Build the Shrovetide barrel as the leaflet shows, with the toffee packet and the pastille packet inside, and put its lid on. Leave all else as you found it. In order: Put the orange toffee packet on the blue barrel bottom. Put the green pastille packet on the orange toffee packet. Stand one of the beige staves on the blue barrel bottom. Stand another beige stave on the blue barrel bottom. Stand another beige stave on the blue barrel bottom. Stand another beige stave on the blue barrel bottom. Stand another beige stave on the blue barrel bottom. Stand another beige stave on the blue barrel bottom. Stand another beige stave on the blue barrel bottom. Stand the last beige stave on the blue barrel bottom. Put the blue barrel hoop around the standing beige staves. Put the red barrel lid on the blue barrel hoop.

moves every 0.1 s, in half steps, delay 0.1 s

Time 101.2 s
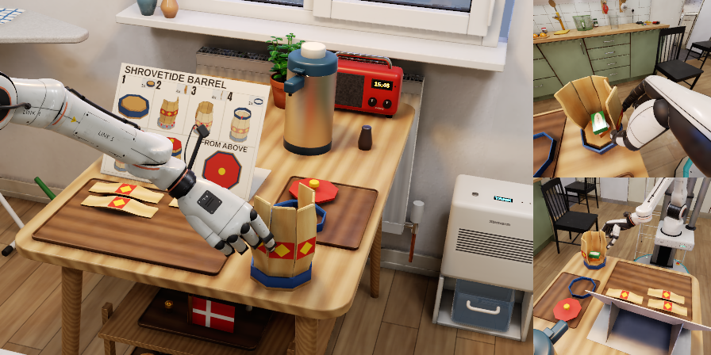C528 R505723610546579540565500424032t521530677i522602678m509564589r486561579l469559572e393619541

hold
R500500500t501513498i501487498
R500504500t500506499i500494499
R500506500t500499500i501500500
R498504499i500501500
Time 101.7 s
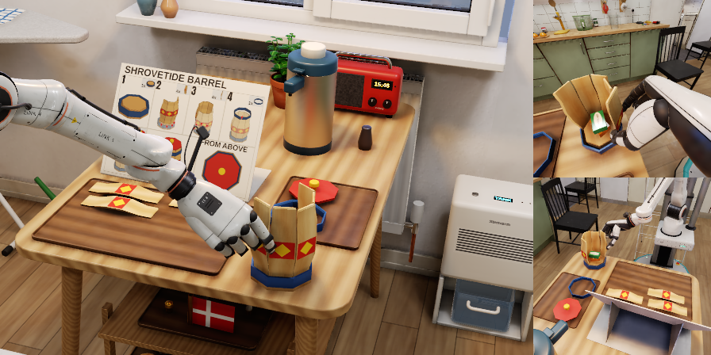C528 R505724610546579540565500424032t521530677i521603678m509564589r486561579l469559572e394620542

R496500495t500498500i500501500
R480490483t500498500i500502500
R465472469500496500500t500497500i500503500
R462438466495488501500t500497500i500502500m500499504r500499502l500499502
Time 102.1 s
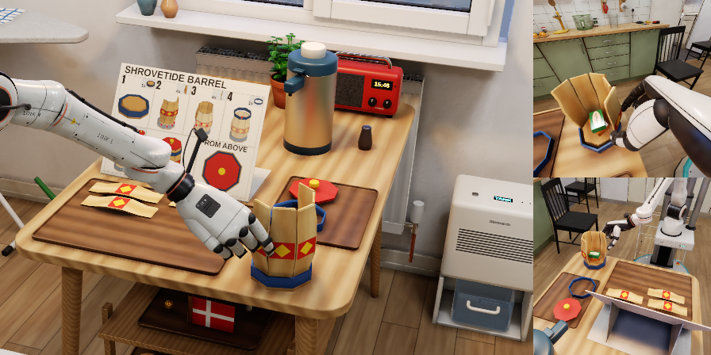C528 R502723607546579540565500424036t521527677i521605678m509564589r486561579l469559572e390618537

R468412471487480502500i500501500m500498509r500495505l501496504
R476396486484470500500m500497511r500497508l501497507
R482394506480462498500t501500500m500499510r500499505l501499505
R492404540477454495500m500500507r500500504l501500503
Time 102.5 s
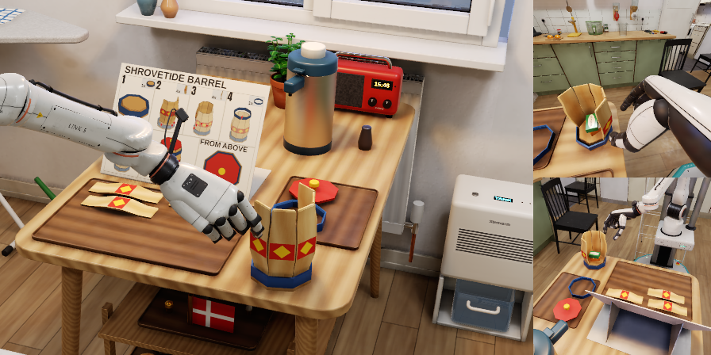C528 R495705603539583540578493438038t521525677i521607678m509561599r486557586l469556578e377615523

R499428572474450496500r500500503l500501504
R504456598474448496500m500501502l500501504
R504480610474450493500m500500501r500500503l500500504
R502502613473454491500m500500501r500500503
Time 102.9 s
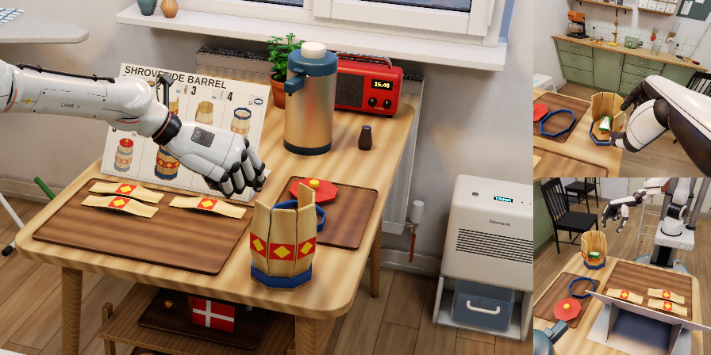C528 R495692619528589535594482472038t521525677i522607678m509562605r486557590l469557582e381616527

R497514613472456488500r500500503
R492526614471454487500r500500503l501499501
R487536611467454485500
R481544601465458484500
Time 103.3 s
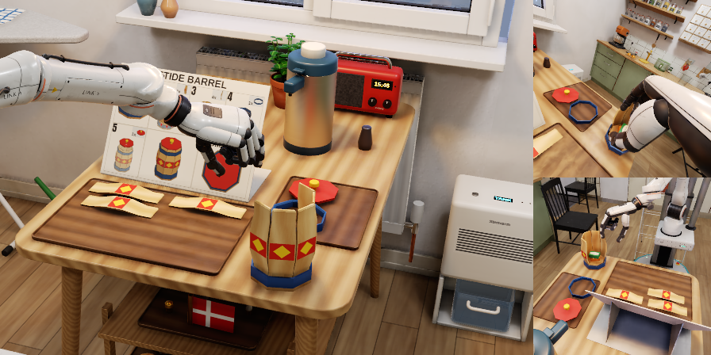C528 R493696643525594521595472511038t521525677i522607678m509562605r486557593l470555584e390619541

R475550595465458481500
R472552586463458480500
R469554579461460479500
R466554573462462477500
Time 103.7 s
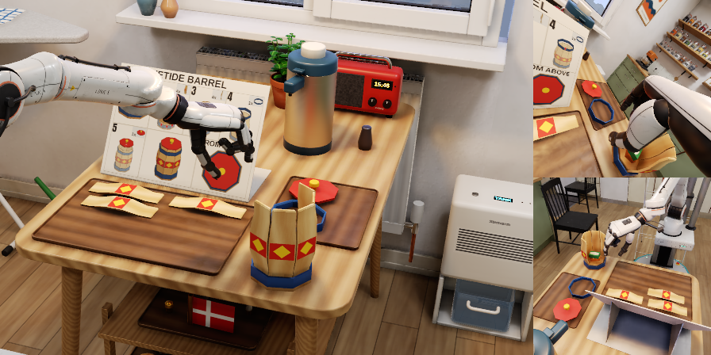C528 R489707662535594501582469548038t521525677i522607678m509562605r486557594l470555585e394625556

R462554566462462477500
R460554562461462476500
R459554560461462476500
R457556556461462476500
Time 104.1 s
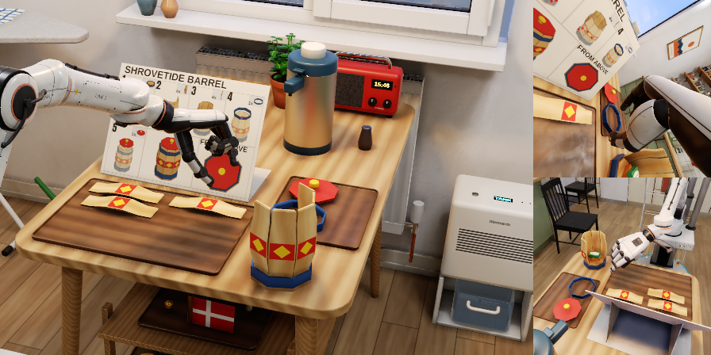C528 R482718676552584485559477577038t521525677i522607678m509562605r486557594l470555585e395632569

R457556551461462476500
R460558546464466478500
R465558539470470480500
R479556523482480487500
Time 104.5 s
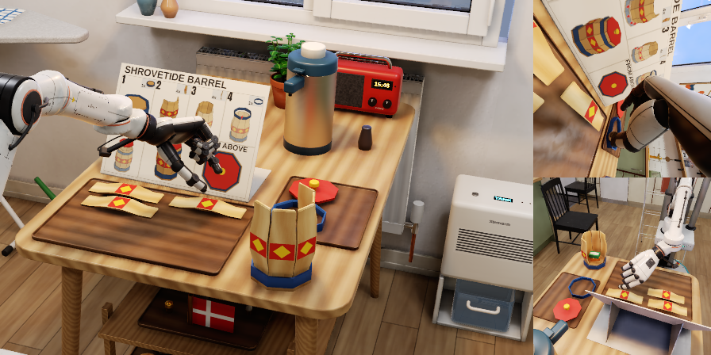C528 R474729687570568479534494594038t521525677i522607678m509562605r486557594l470555585e393639580

R491552506
R499530497500498500500
R499510497
hold
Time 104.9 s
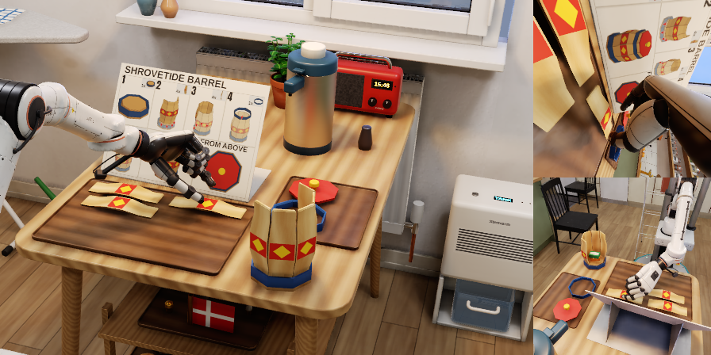C528 R472738689574564479528499596038t521525677i522607678m509562605r486557594l470555585e393642583

hold
R502516497502500501500
R505532496504502500500
R505532496
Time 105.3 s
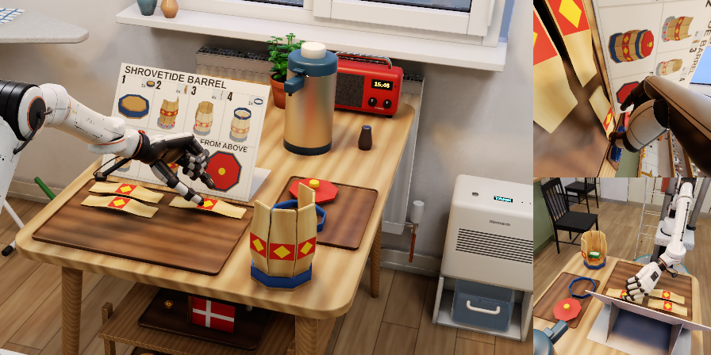C528 R473742689574565480528498596038t521525677i522607678m509562605r486557594l470555585e394643584

R501520498
R498510499
R499508497
R498502492
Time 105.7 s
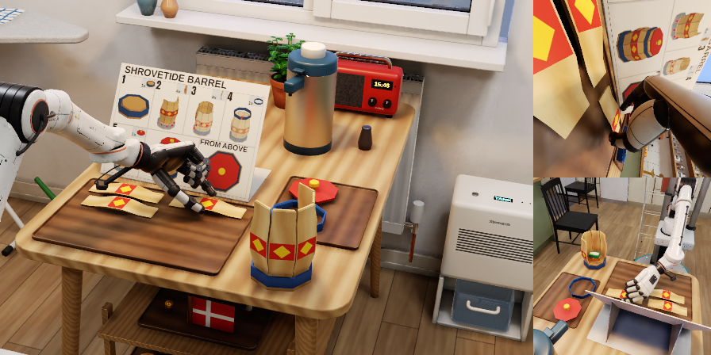C528 R473745689574565480529497596038t521525677i522607678m509562605r486557594l470555585e394645585

R497500486
R495496485
R495498485
R496498484
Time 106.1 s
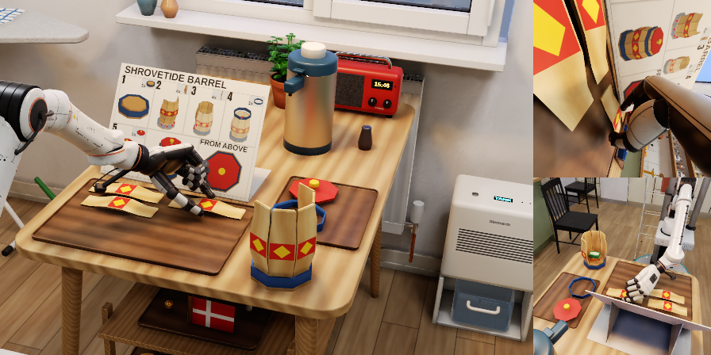C528 R472745686574565480529497596038t521525677i522607678m509562605r486557594l470555585e394643583

R497500486
R499500495
R502502501
R502506504
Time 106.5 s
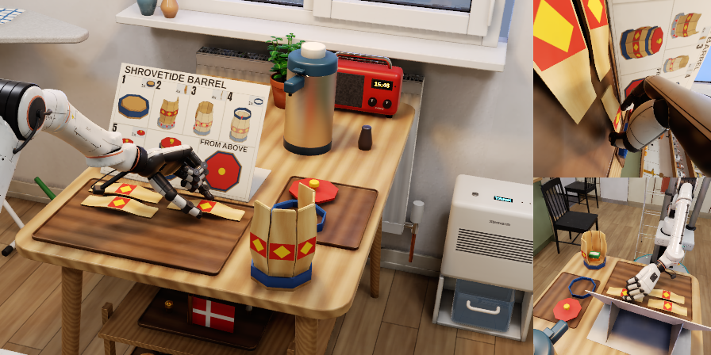C528 R471745685574565480529497596038t521525677i521607678m509562605r486557594l470555585e394642583

R502508501
R501506498
hold
hold
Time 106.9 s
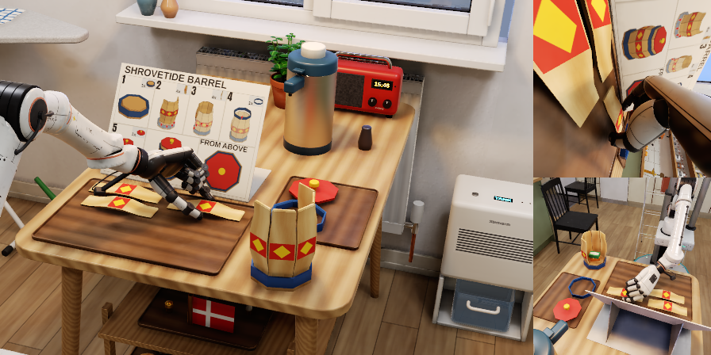C528 R472747685574565480529497596038t521525677i522607678m509562605r486557594l470555585e394643583

hold
Rt500506500i500495500
hold
Ri500495500
Rt500501500i500499500
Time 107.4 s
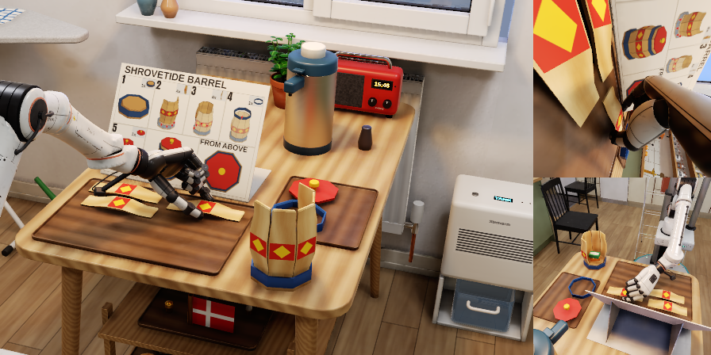C528 R472747685574565480529497596032t521529677i522604678m509562605r486557594l470555584e394643583

Rt500506499i500494499m500500499r500500498l500501499
Rt501511498i501488498m500500495r500500496l501500496
Rt501514497i501485497r500500496l501501496
Rm500500495r500500496l501501496
Rt501514498m500500496r500500496l501501496
Ri502486498m500500496r500500496
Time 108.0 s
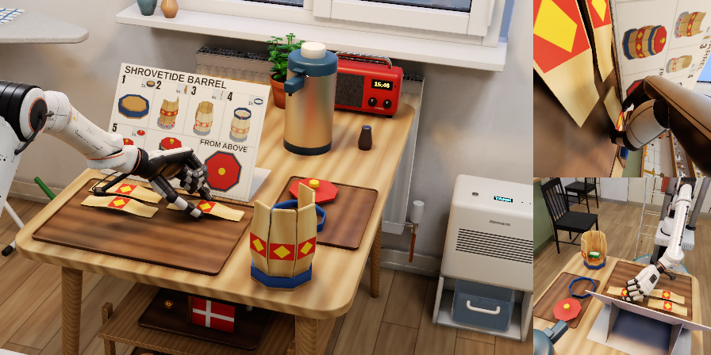C528 R472747685574565480529497596030t521530676i521603678m509562599r486557588l470557579e394643583

Rm500500496r500501496l500501497
Rm500500496r500501496l500501497
Rm500500496r499501496l500501497
R499484497m500500496r499501496l500501497
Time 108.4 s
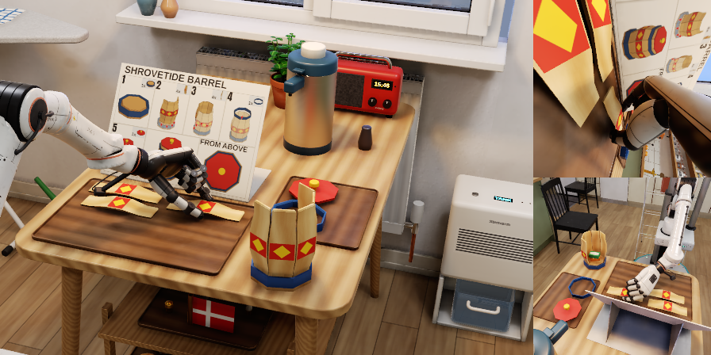C528 R472747685574565480529497596030t522531677i522603678m509562594r486558583l470558575e394643583

R499460497500502500500
R503442490509512501500m500501497r500502498l500501498
R511438478521528501500
R515444467529540501500
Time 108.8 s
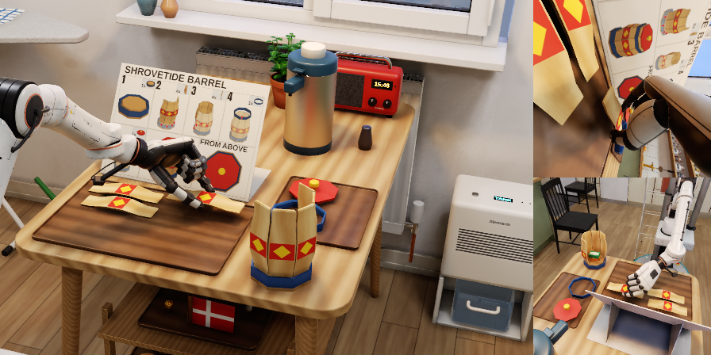C528 R473737683571566478538490592031t522531677i522603678m509563590r486559580l469559573e393640580

R516450463533546499500m500501499r499502499
R514458462534546497500
R512462461534546497500
R511466458534546497500
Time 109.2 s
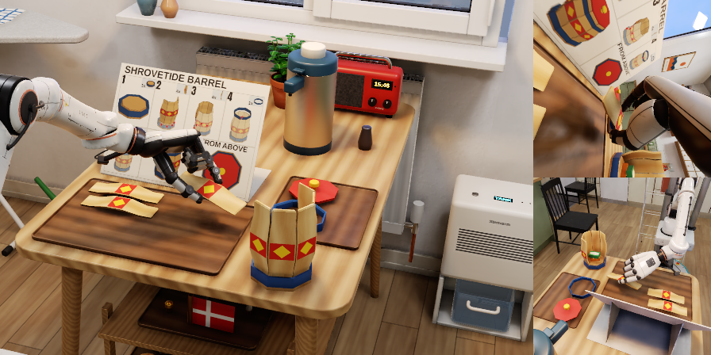C528 R475728675563574474566468569031t521531677i522603678m509564589r485561580l469559572e391637578

R511470458534546497500
R511472458535544496500
R511474455535546496500
R508476456535544496500
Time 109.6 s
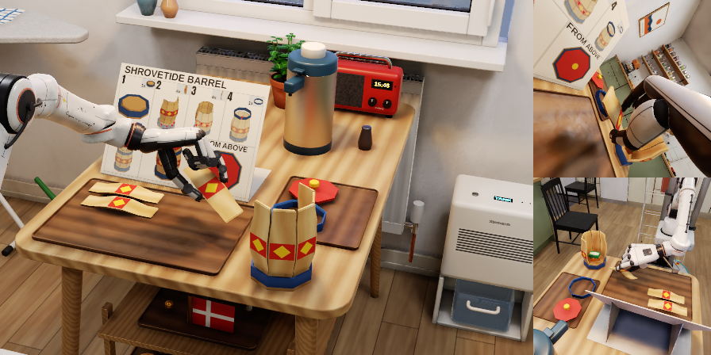C528 R477722666555580476582453532031t521531677i522603678m509564589r485561580l469559572e391636577

R508478456535544496500
R509480454534544495500
R509482454535544493500
R507482453535546493500
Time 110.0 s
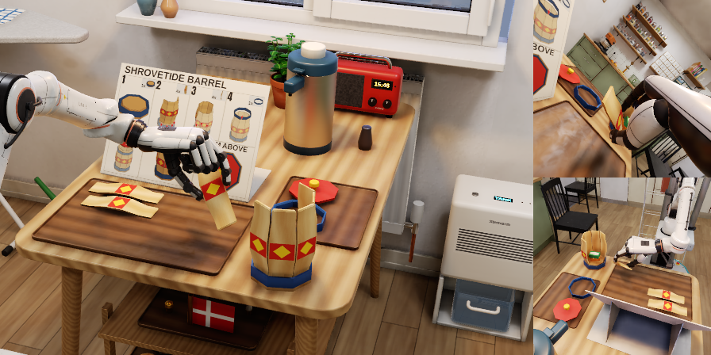C528 R479718657551584483584447491031t521531677i522603678m509564589r485561580l469559572e391636576

R507482453535546493500
R506484455536546491500
R506486455536546491500
R506488455533544492500
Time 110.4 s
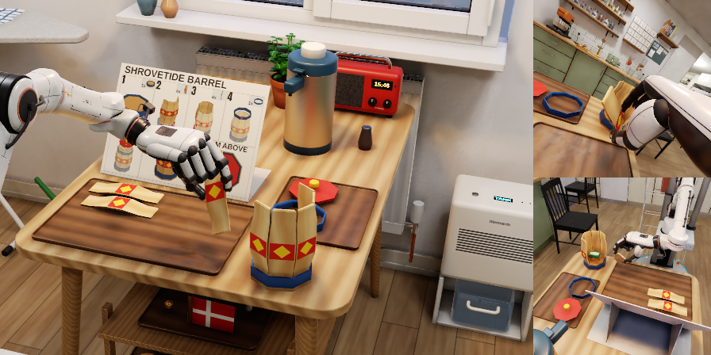C528 R480715648552585490571451450031t521531677i522603678m509564589r485561580l469559572e393636575

R506488455534544490500
R508490456534546490500
R508494456534546490500
R510496457531546491500
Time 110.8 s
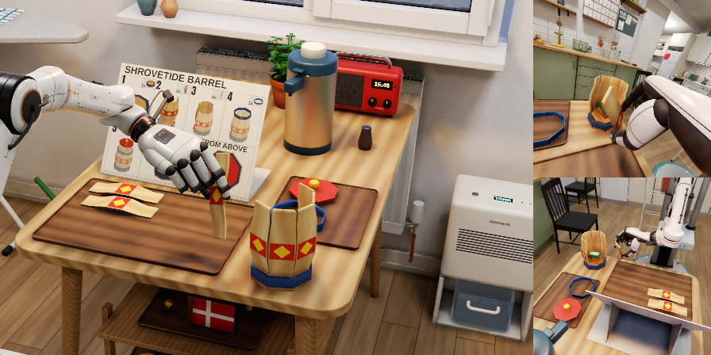C528 R482713638555583495546465419031t521531677i522603678m509564589r485561580l469559572e395636575

R513498459531546491500
R517500461531546488500
R524500461531548488500
R531502465530544490500
